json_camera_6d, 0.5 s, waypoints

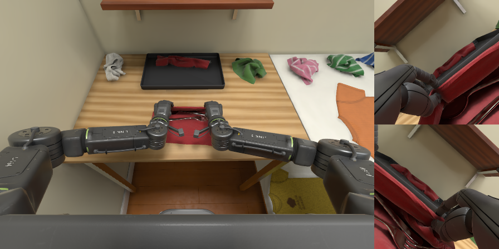R 85 -61 690, -8 -3 100, -1 -100 -3, 0, tips 14 46 99, 18 52 106, 3 40 103, -10 41 102, -24 43 92. L -77 -64 692, 6 -3 100, 1 100 3, 0, tips 15 -49 98, 24 -49 105, 3 -43 103, -10 -43 102, -23 -45 92. Base. Head 0 57. Camera 1437, 0 -54 -84
{"right": {"position": [0.085, -0.061, 0.690], "rotation": [-0.997, 0.016, -0.077, -0.014, -0.999, -0.029], "gripper": 0.000, "thumb": [0.014, 0.046, 0.099], "index": [0.018, 0.052, 0.106], "middle": [0.003, 0.040, 0.103], "ring": [-0.010, 0.041, 0.102], "little": [-0.024, 0.043, 0.092]}, "left": {"position": [-0.077, -0.064, 0.692], "rotation": [0.998, -0.007, -0.064, 0.009, 1.000, 0.029], "gripper": 0.000, "thumb": [0.015, -0.049, 0.098], "index": [0.024, -0.049, 0.105], "middle": [0.003, -0.043, 0.103], "ring": [-0.010, -0.043, 0.102], "little": [-0.023, -0.045, 0.092]}, "base": [0.000, 0.000, 0.000], "head": [-0.001, 0.999]}

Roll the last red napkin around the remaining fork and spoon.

{"right": {"position": [0.084, -0.057, 0.690], "rotation": [-0.997, 0.019, -0.078, -0.016, -0.999, -0.046], "gripper": 0.000, "thumb": [0.017, 0.063, 0.087], "index": [0.017, 0.030, 0.096], "middle": [0.004, 0.036, 0.100], "ring": [-0.010, 0.042, 0.102], "little": [-0.023, 0.043, 0.092]}, "left": {"position": [-0.077, -0.061, 0.691], "rotation": [0.998, -0.007, -0.065, 0.009, 0.999, 0.042], "gripper": 0.000, "thumb": [0.017, -0.066, 0.087], "index": [0.017, -0.029, 0.096], "middle": [0.004, -0.038, 0.101], "ring": [-0.010, -0.042, 0.102], "little": [-0.023, -0.044, 0.092]}, "base": [0.000, -0.001, -0.001], "head": [-0.011, 0.993]}
